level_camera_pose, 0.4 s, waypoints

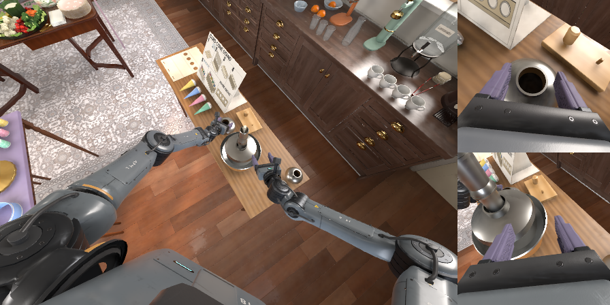R 158 710 251, -13 52 84, 99 0 15, 69. L -20 867 546, 40 57 72, 88 0 -48, 74. Head 25 69. Camera 1697, 0 93 36, 100 0 0
R540677313487552584599500515069 L495717387540557572588500452074 E500500

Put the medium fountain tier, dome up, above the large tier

R565687308500554584600501500069 L495717387539557572588500452042 E499500
